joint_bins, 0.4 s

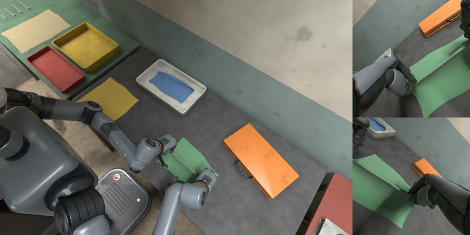R joints -37 62 7 133 37 -51 31, 407 -394 64, -1 0 -100, 100 0 -1, 0, tips 14 54 121, 25 63 126, 6 70 123, -14 43 56. L joints 43 -1 -77 94 3 -100 89, 416 -193 62, 0 0 -100, -100 -1 0, 0, tips 14 -41 121, 24 -49 125, 6 -56 122, -14 -43 56. Torso joints 659. Base. Camera 194 -430 977, 36 32 -88, 67 -74 0

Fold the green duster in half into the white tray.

128 128 128 128 128 128 128 0 128 128 128 128 128 128 128 128 128 128 128 128 128 129 128 124 128 133 128 0 128 128 128 128 128 128 128 128 128 128 128 128 128 128 128 128
